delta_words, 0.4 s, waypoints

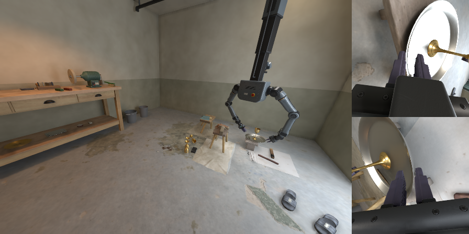R 1433 943 1546, -16 74 65, 36 66 -66, 20. L 1253 941 1849, 60 73 -34, 40 -63 -67, 20. Base. Camera 1156, 1 36 93, 100 -3 0

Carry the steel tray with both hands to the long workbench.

R near 1 L down 3 away 7 tipnear 1 cw 1 tipright 2 B500500500
